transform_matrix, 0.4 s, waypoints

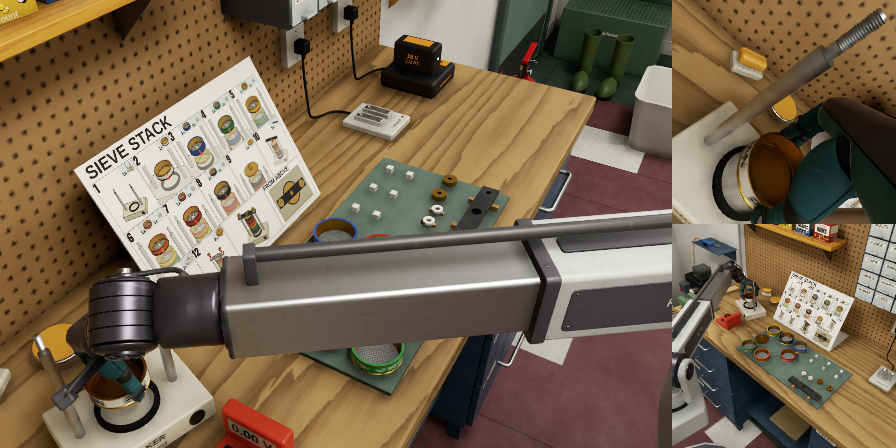R 717 506 109, -1 -15 -99, 100 -6 -1, 72, tips 15 4 122, 24 91 122, 6 91 123, -8 29 64, -17 31 56. Base. Camera 179 751 794, 46 -62 -64, -80 -60 0
matrix: 0.054 0.998 -0.015 0.717 0.988 -0.056 -0.147 0.506 -0.148 -0.007 -0.989 0.109; gripper: 0.072; thumb: 0.015 0.004 0.122; index: 0.024 0.091 0.122; middle: 0.006 0.091 0.123; ring: -0.008 0.029 0.064; little: -0.017 0.031 0.056
base: 0.000 0.000 0.000

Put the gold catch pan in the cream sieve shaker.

matrix: 0.046 0.999 -0.012 0.716 0.988 -0.048 -0.146 0.505 -0.147 -0.005 -0.989 0.092; gripper: 0.057; thumb: 0.016 0.024 0.120; index: 0.023 0.082 0.123; middle: 0.006 0.083 0.122; ring: -0.008 0.029 0.063; little: -0.016 0.031 0.057
